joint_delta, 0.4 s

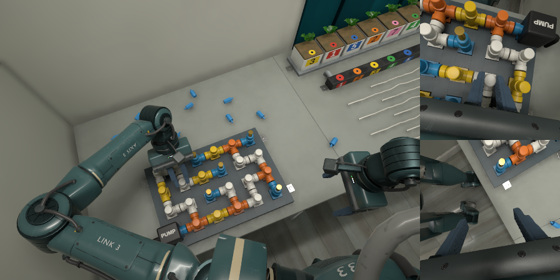R joints 112 20 -103 122 -73 62 -10, 295 17 165, -5 20 -98, 95 30 1, 80. L joints 87 87 -103 106 -70 93 -129, 276 399 67, -42 -29 -86, -56 83 0, 20. Torso joints 380. Base. Camera 81 223 798, 41 15 -90, 23 -97 -6

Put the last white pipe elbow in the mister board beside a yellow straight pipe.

R500500501500501500500500 L504503506506501507506541 B500500500
